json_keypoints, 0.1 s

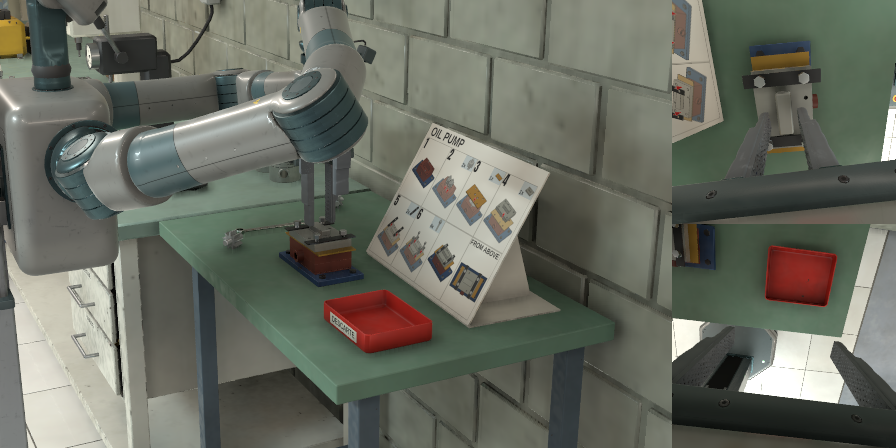R 428 -282 280, 0 0 -100, 0 -100 0, 128. L 552 14 107, 0 1 -100, -100 -9 0, 36. Camera -258 -1834 756, 40 86 -31, 91 -42 0
{"right": {"points": [428.5, -282.4, 400.5, 428.3, -208.3, 280.5, 428.3, -356.3, 280.4]}, "left": {"points": [551.8, 13.1, 226.7, 523.9, 11.4, 106.7, 579.6, 16.3, 106.7]}}

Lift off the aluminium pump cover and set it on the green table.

{"right": {"points": [428.4, -282.1, 400.5, 428.3, -208.1, 280.5, 428.2, -356.1, 280.4]}, "left": {"points": [550.9, 11.7, 214.0, 522.4, 10.8, 94.1, 578.4, 12.5, 93.9]}}
